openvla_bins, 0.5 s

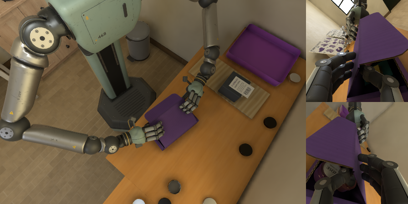R 29 116 852, 89 -28 34, 40 16 -90, 4, tips 0 -10 141, 23 10 144, 0 12 145, -23 15 146. L 146 30 886, -55 83 -9, -40 -17 90, 4, tips 0 8 140, 23 -10 144, 0 -13 145, -23 -16 146. Base. Camera 957, 0 -36 -93

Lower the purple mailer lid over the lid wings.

119 139 110 143 117 132 29 128 123 129 128 133 128 128 133 128 128 133 128 147 119 118 143 118 133 24 128 132 128 128 123 128 128 124 128 128 124 128 128 128 128
